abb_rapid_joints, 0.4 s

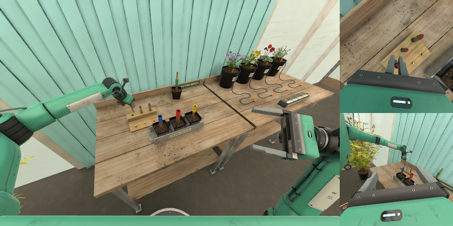R joints 10 21 39 141 -67 92 -42, 358 -257 352, 34 94 -7, 88 -30 37, 110. L joints 78 46 -81 89 -106 65 16, 725 248 131, 38 -19 -91, -47 -89 0, 11. Torso joints 689. Camera 137 1 624, 72 0 -69, 0 -100 0
T_ROB_R: MoveAbsJ [9.6,20.7,39.5,141.3,-66.9,92.4,-41.9], vmax, fine, tool0;
T_ROB_R: g_MoveTo 110.0;
T_ROB_L: MoveAbsJ [77.5,45.8,-81.4,88.8,-105.9,65.1,16.3], vmax, fine, tool0;
T_ROB_L: g_MoveTo 11.0;
Set_torso [688.6];

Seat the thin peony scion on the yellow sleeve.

T_ROB_R: MoveAbsJ [9.9,20.9,39.4,141.3,-66.8,92.3,-41.7], vmax, fine, tool0;
T_ROB_L: MoveAbsJ [82.7,38.2,-82.5,93.8,-109.9,72.4,34.9], vmax, fine, tool0;
T_ROB_L: g_MoveTo 8.2;
Set_torso [687.2];
